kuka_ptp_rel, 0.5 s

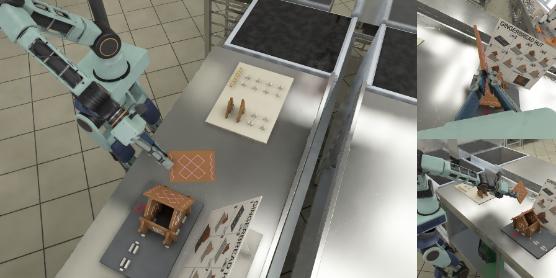R joints 117 42 79 126 -22 3 108, 474 -326 238, 81 -8 -58, 30 -78 54, 7. Torso joints 383. Base. Camera 804 -742 1092, -24 52 -82, 91 42 0

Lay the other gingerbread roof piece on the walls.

PTP_REL {A1 -12.02, A2 -13.67, A3 -21.86, A4 2.77, A5 6.29, A6 -19.74, A7 3.68}
GRIP(0.0)
